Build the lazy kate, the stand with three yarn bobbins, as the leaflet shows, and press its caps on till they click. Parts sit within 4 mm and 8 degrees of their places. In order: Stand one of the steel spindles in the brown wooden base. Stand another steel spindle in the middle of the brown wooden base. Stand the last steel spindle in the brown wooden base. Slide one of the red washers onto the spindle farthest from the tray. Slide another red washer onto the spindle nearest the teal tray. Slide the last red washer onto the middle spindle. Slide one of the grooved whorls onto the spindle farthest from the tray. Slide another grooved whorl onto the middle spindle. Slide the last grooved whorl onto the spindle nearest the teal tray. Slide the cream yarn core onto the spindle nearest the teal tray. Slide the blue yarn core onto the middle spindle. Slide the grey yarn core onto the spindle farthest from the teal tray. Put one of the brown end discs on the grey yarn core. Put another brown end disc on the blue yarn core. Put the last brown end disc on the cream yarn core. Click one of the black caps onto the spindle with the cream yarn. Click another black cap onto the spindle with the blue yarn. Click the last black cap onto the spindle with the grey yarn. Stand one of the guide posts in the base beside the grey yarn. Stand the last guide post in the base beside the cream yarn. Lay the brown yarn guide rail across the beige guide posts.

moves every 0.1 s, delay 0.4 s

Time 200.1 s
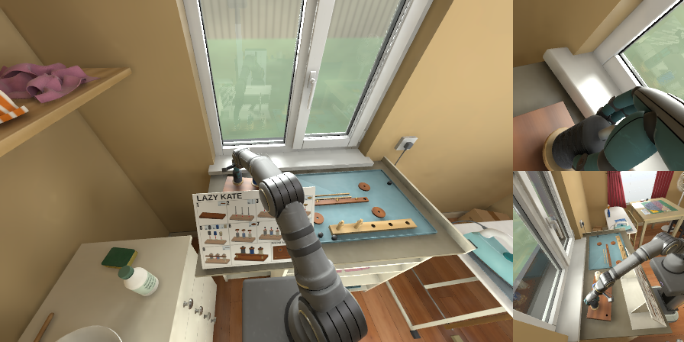C544 R474651407500600499470501595039t512513604i517564605m503564605e515578316

Rt500499500i500501500m500501500
Rt500498500i500502500m500502500
Rt500498500i500502500m500503500
Rt500495500i500506500m500506500
Rt501496500m500506500
hold
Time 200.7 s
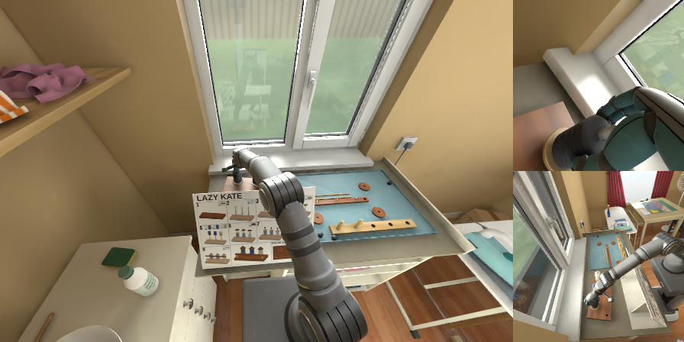C544 R474651407500600499470501595043t512511604i518566605m503565605e515578316

hold
hold
hold
R501487500
R501474500
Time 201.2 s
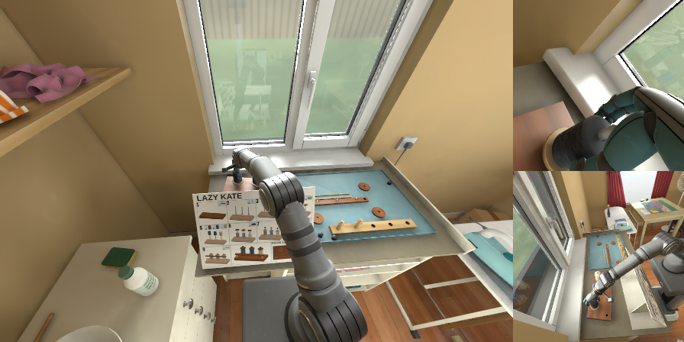C544 R474651407500600499470501595053t512506605i518571605m503572605e515578316

R501455500
R503443498t500498500i500503500m500503500
R510435495t500493500i500507500m500507500
R521436489i500507500
R537449481500498499500
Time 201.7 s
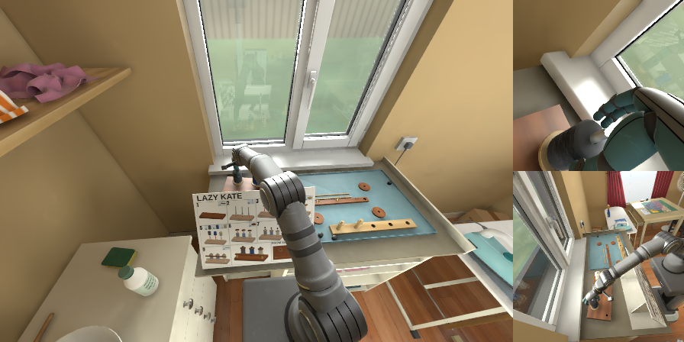C544 R475646407500600499470500595053t513506605i518572605m503572605e515576315

R550464474500497500500
R559477469500496500500
R563484467500496500500
R565488466
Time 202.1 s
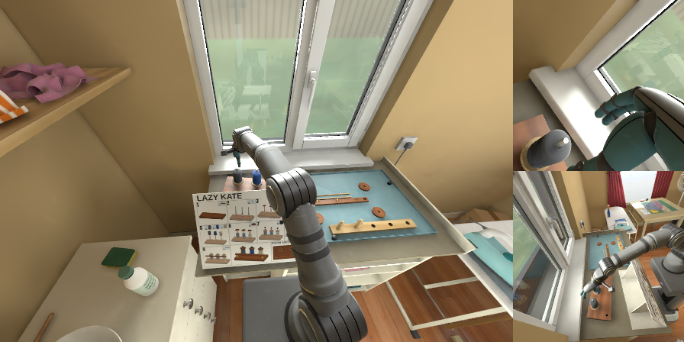C544 R478626405500600500470500595065t513501605i518578605m503578605e518569311

R565490466499497499500
R566491466499497500500
R565491466499496500500
R566491466499496500500
